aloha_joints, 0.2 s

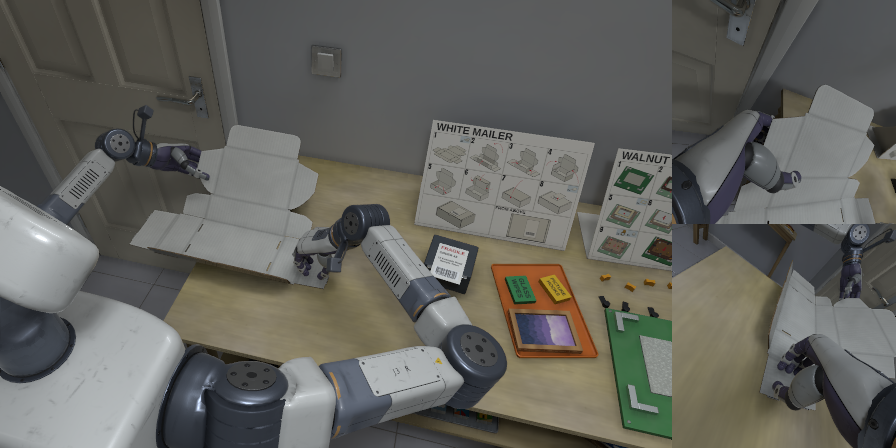R joints 58 53 -64 101 95 -63 -41, 513 -180 23, 1 0 -100, 19 98 0, 20, tips 16 32 122, 21 65 124, 4 68 124, -12 70 121, -27 72 109. L joints 49 29 -30 69 77 -61 50, 707 145 88, -6 -90 -44, -92 -12 38, 56, tips 15 -11 124, 21 -82 125, 4 -83 125, -13 -83 122, -28 -85 109. Torso joints 537. Base. Camera -140 -375 894, 67 15 -72, 24 -97 2
[0.859, 0.499, -0.528, 1.202, 1.347, -1.072, 0.878, 0.58, 0.015, -0.011, 0.124, 0.021, -0.082, 0.125, 0.004, -0.083, 0.125, -0.013, -0.083, 0.122, -0.028, -0.085, 0.109, 1.009, 0.933, -1.114, 1.762, 1.656, -1.107, -0.724, 0.21, 0.016, 0.032, 0.122, 0.021, 0.065, 0.124, 0.004, 0.068, 0.124, -0.012, 0.070, 0.121, -0.027, 0.072, 0.109, 0.537, 0.000, 0.000, 0.000]

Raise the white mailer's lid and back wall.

[0.860, 0.497, -0.529, 1.199, 1.346, -1.071, 0.876, 0.59, 0.015, -0.011, 0.124, 0.021, -0.082, 0.125, 0.004, -0.083, 0.125, -0.013, -0.083, 0.122, -0.028, -0.085, 0.109, 0.984, 0.930, -1.120, 1.745, 1.647, -1.088, -0.747, 0.31, 0.015, 0.024, 0.125, 0.021, 0.069, 0.125, 0.004, 0.070, 0.125, -0.012, 0.070, 0.121, -0.027, 0.072, 0.109, 0.537, 0.000, 0.000, 0.000]
